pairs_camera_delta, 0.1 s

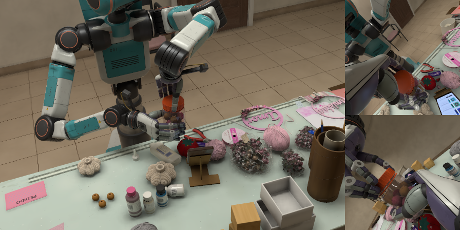R 19 13 1179, 97 -19 13, 22 57 -79, 67, tips 15 5 123, 21 88 122, 4 85 123, -13 87 120, -28 94 102. L 12 -44 1142, 7 84 54, 15 52 -84, 58, tips 2 -11 122, 23 -82 123, 6 -86 123, -12 -82 120, -28 -77 107. Camera 876, -8 -81 -59

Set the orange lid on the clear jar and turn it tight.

R: position x=+0 y=+0 z=+1 rotation rx=+0.0 ry=-0.3 rz=-0.1 grip=+9 thumb thumb_x=+1 thumb_y=-5 thumb_z=+0 index index_x=+0 index_y=+6 index_z=+0 middle middle_x=+0 middle_y=+7 middle_z=+0 ring ring_x=+0 ring_y=+7 ring_z=+0 little little_x=+0 little_y=+6 little_z=-3 | L: position x=+1 y=-1 z=+1 rotation rx=+0.1 ry=+0.1 rz=+0.0 grip=-15 thumb thumb_x=+10 thumb_y=-31 thumb_z=-7 index index_x=-2 index_y=+22 index_z=-3 middle middle_x=+0 middle_y=+17 middle_z=-3 ring ring_x=+1 ring_y=+7 ring_z=-1 little little_x=+0 little_y=+0 little_z=+0
